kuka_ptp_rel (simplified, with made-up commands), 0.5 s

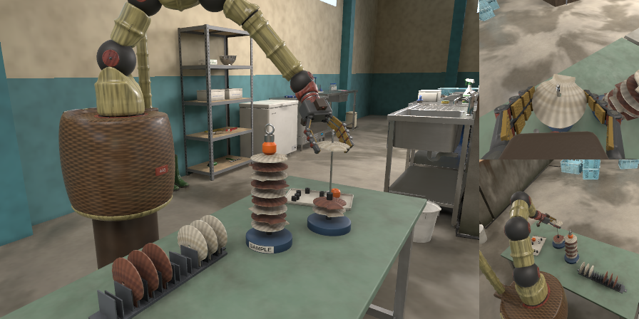R joints -29 30 47 62 -67 46 122, 739 186 268, 53 -46 -71, -65 -76 1, 103. Torso joints 373. Base. Camera 986 -879 490, -46 85 -24, 88 47 -2

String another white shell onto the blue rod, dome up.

PTP_REL {A1 0.00, A2 11.42, A3 3.00, A4 -8.69, A5 -5.59, A6 -1.84, A7 7.81}
GRIP(93.6)
